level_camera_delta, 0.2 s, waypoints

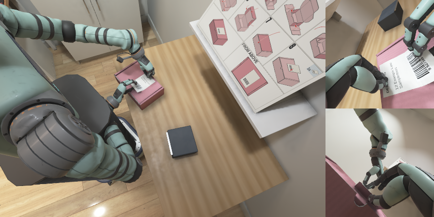R -140 667 402, 62 52 59, 34 -85 40, 21, tips 13 19 104, 18 54 105, 3 53 105. L -71 683 469, 0 100 -1, -85 0 52, 0, tips 13 -35 103, 18 -40 105, 3 -39 104. Base. Camera 1506, 1 92 39, 100 -1 0

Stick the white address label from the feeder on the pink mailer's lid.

R498499499500500500496t500505500i500500500m500500500 L499506503501500500500t500492498i499504498m500501500 B500500500
